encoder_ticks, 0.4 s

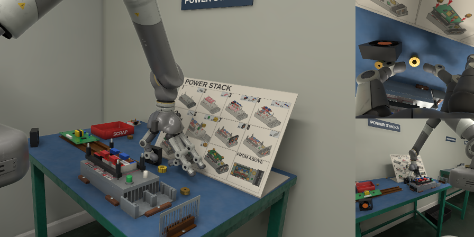R joints 20 41 14 104 -26 42 79, 594 -91 30, 0 0 -100, 4 -100 0, 39, tips 0 -32 158, 30 125 157, 0 30 160, -30 120 161. Torso joints 748. Base. Camera -133 -564 391, 84 49 -24, 52 -85 6
2281,2516,2204,3232,1752,2530,2946,39,0,-32,158,30,125,157,0,30,160,-30,120,161,748,0,0,2048

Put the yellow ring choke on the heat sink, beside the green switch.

2277,2528,2199,3231,1752,2516,2952,39,0,-32,158,30,124,157,0,30,160,-30,123,158,748,0,0,2048
